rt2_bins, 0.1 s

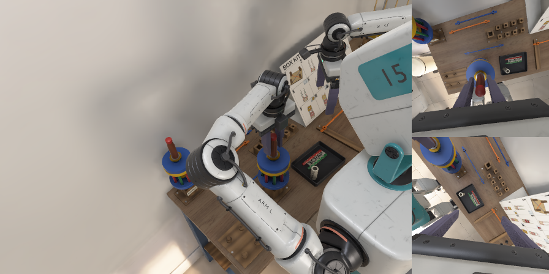R 411 -224 1048, 0 0 -100, 79 -61 0, 128. L 391 36 1025, 0 1 -100, -4 -100 -1, 38. Base. Camera -44 459 1806, 60 -28 -75, -59 -79 -17

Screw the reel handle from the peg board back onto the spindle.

0 128 128 128 128 128 128 1 128 128 128 128 128 168 180 128 128 128
